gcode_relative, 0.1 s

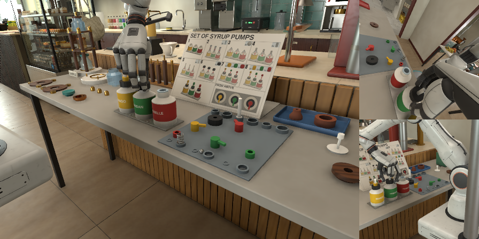R 582 2 125, 0 1 -100, -85 -53 0, 53, tips 21 29 176, 33 104 178, 9 104 178, -14 58 89, -31 56 81. Base. Camera 19 -576 338, 73 55 -41, 59 -81 -4

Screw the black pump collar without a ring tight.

G91 G1 X-0.4 Y0.2 Z0.1 A0.0 B0.2 C10.9 S53.4
M100 (ring) 0.0 0.1 0.9
M100 (little) 0.1 0.0 1.6
